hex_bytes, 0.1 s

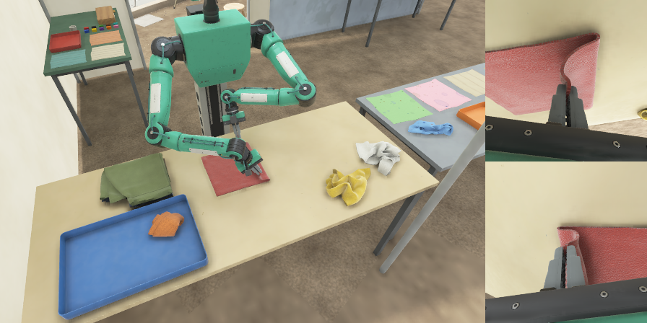R 54 1009 921, 46 87 18, -81 50 -30, 4. L -42 994 1152, 20 85 -48, 98 -20 7, 3. Base. Camera 1870, -1 72 70, 100 2 0

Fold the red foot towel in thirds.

80186380982B81B80EFFF8027A58247E27E78DBFF2800800800
